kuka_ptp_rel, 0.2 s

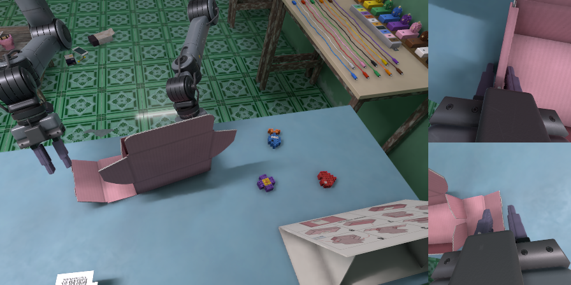R joints 2 -10 18 111 -18 -79 3, 528 -286 143, 55 4 -84, -6 -99 -9, 30. L joints 20 13 -44 81 1 -72 36, 560 104 24, 45 12 -88, -7 -98 -16, 23. Torso joints 494. Base. Camera 1027 -154 748, -51 33 -79, 48 88 6

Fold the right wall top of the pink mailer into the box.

R: PTP_REL {A1 0.09, A2 -0.11, A3 0.25, A4 -0.01, A5 -0.14, A6 -0.05, A7 -0.13}
L: GRIP(22.1)
